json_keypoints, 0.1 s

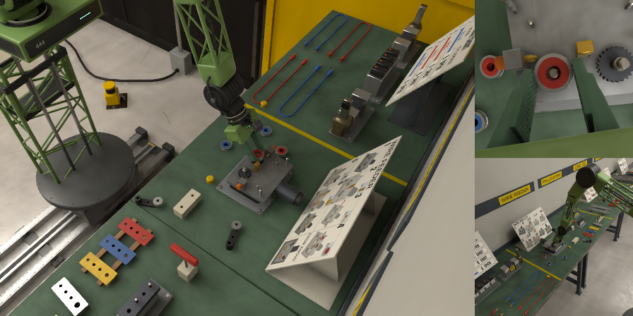R 965 21 86, 50 0 -87, 0 -100 0, 39. Base. Camera 1310 -700 1040, -32 55 -77, 86 51 1
{"arm": {"points": [904.7, 21.0, 190.4, 964.5, 50.6, 86.4, 964.5, -8.7, 86.4]}, "base": [0.0, 0.0, 0.000]}

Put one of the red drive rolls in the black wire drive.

{"arm": {"points": [904.5, 20.9, 181.9, 964.5, 45.7, 78.0, 964.5, -3.8, 78.0]}}
